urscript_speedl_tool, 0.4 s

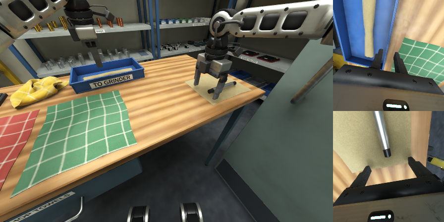R 158 241 391, 0 100 0, 46 0 -89, 104. L -265 154 448, -8 99 12, 47 14 -87, 31. Base. Head -3 43. Camera 1120, 0 68 73, 100 0 0

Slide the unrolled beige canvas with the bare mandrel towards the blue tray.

speedl(in_tool([0.000, 0.000, 0.028, 0.00, 0.00, 0.00]), a=5) # right
rq_move(13) # right
speedl(in_tool([0.000, 0.000, 0.000, 0.00, 0.00, 0.00]), a=5) # left
rq_move(183) # left
set_base([0.000, 0.000, 0.000])
set_head([0.00, 0.00])
